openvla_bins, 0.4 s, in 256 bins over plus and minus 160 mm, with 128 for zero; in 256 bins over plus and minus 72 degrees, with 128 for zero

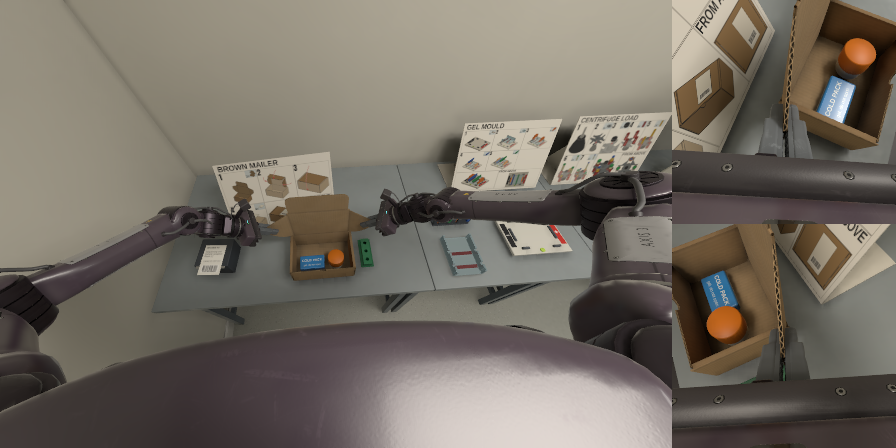R 99 -3 779, -69 20 70, 27 -82 50, 2. L -213 21 766, 64 10 76, 43 77 -47, 2. Base. Camera 829, 0 -53 -85

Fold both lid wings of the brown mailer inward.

119 143 120 130 150 165 7 141 142 120 130 105 91 7 128 128 128
